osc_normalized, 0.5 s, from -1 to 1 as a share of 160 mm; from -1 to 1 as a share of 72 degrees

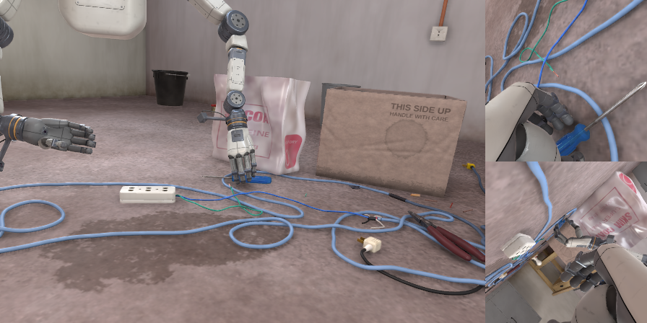R 391 -26 122, 74 67 3, -64 72 -28, 50, tips 15 14 124, 21 79 125, 4 79 125, -12 80 122, -27 82 109. L 310 397 19, -9 24 -97, -97 21 14, 35, tips 15 -22 124, 21 -71 125, 4 -72 125, -13 -73 121, -27 -75 109. Camera 1246 157 329, -93 25 -26, 24 97 7

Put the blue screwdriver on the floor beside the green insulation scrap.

[0.000, 0.000, 0.000, 0.000, 0.000, 0.000, -0.04, 0.000, 0.000, 0.000, 0.000, 0.000, 0.000, 0.000, 0.000, 0.000, 0.000, 0.000, 0.000, 0.000, 0.000, 0.000, 0.006, -0.001, -0.007, 0.000, 0.000, 0.000, 0.45, -0.001, -0.025, 0.000, 0.000, 0.027, -0.002, 0.003, 0.040, 0.000, 0.000, 0.045, 0.000, -0.001, 0.045, 0.000]
